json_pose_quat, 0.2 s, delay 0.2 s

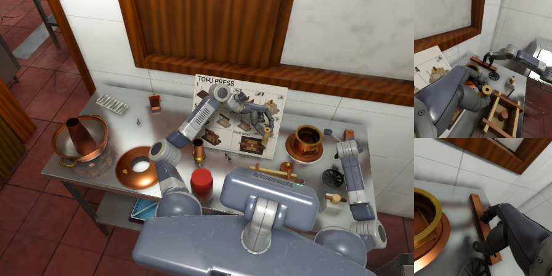R 669 -335 79, 18 6 -98, 80 -60 11, 53, tips 15 13 124, 24 81 126, 7 81 125, -10 41 65, -21 39 59. L 536 14 286, -48 -51 -71, -73 68 0, 18, tips 14 -30 124, 24 -63 126, 7 -63 125, -10 -43 57, -22 -42 51. Base. Camera -220 38 1179, 59 17 -79, 25 -97 -2
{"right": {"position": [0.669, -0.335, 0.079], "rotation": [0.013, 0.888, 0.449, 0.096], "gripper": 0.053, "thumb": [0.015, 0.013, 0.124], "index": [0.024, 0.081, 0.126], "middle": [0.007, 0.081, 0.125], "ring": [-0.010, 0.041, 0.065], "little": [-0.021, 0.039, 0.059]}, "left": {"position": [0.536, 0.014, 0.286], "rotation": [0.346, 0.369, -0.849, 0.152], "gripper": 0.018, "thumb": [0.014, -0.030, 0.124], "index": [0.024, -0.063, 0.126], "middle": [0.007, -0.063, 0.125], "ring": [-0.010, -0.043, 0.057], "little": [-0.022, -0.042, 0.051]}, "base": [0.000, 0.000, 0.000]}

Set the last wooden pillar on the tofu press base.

{"right": {"position": [0.685, -0.354, 0.072], "rotation": [0.012, 0.943, 0.310, 0.123], "gripper": 0.052}, "left": {"position": [0.503, -0.047, 0.274], "rotation": [0.358, 0.253, -0.893, 0.107], "gripper": 0.003, "thumb": [0.016, -0.039, 0.122], "index": [0.024, -0.059, 0.125], "middle": [0.006, -0.059, 0.123], "ring": [-0.011, -0.042, 0.056], "little": [-0.021, -0.042, 0.051]}}
